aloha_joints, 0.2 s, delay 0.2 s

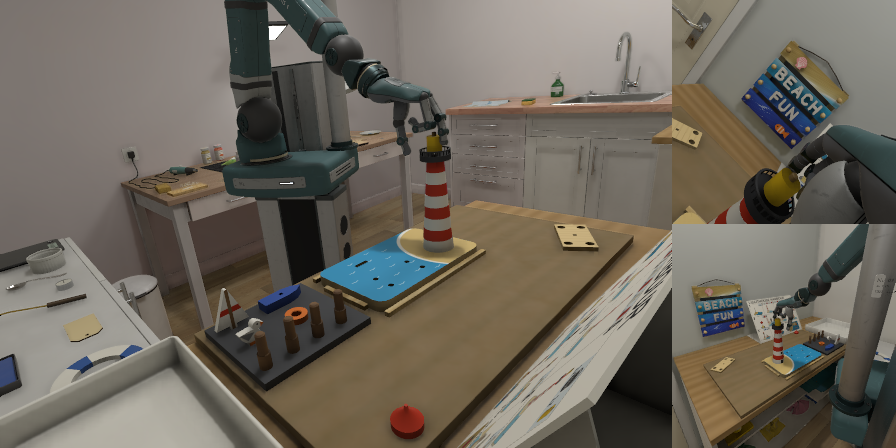R joints -67 1 133 -6 0, 234 455 1101, 10 24 -97, 37 89 26, 45, tips 15 7 125, 15 89 126, 7 44 74. Torso joints 670. Base. Camera 1003 603 1239, -86 -39 -34, -37 92 -12
[-1.173, 0.013, 2.326, -0.105, 0.000, 0.47, 0.015, 0.007, 0.125, 0.015, 0.089, 0.126, 0.007, 0.044, 0.074, 0.670, 0.000, 0.000, 0.000]

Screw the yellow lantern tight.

[-1.148, -0.019, 2.357, -0.104, 0.002, 0.45, 0.015, 0.007, 0.125, 0.015, 0.086, 0.126, 0.007, 0.044, 0.075, 0.670, 0.000, 0.000, 0.000]
